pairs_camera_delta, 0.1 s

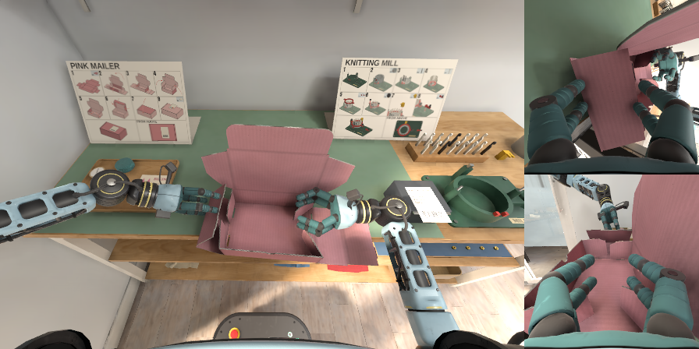R 105 97 532, -99 1 11, 6 -78 62, 44, tips 18 -30 131, 19 30 131, -19 31 132, -19 -30 131. L -148 83 552, 80 24 55, 60 -23 -76, 71, tips 18 43 131, 19 -43 131, -19 -44 131, -19 41 132. Base. Head 0 51. Camera 1372, 0 -63 -78

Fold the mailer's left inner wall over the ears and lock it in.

R: position x=+0 y=+2 z=+3 rotation rx=-0.7 ry=-0.4 rz=+0.1 grip=-1 thumb thumb_x=+0 thumb_y=+1 thumb_z=+0 index index_x=+0 index_y=-1 index_z=+0 middle middle_x=+0 middle_y=-3 middle_z=-1 ring ring_x=+0 ring_y=+0 ring_z=+0 | L: position x=+0 y=+0 z=+1 rotation rx=+0.1 ry=-0.1 rz=+0.0 grip=+1 thumb thumb_x=+0 thumb_y=+0 thumb_z=+0 index index_x=+0 index_y=+0 index_z=+0 ring ring_x=+0 ring_y=-2 ring_z=-1 | base forward=+0 left=+0 turn_left=+0.0
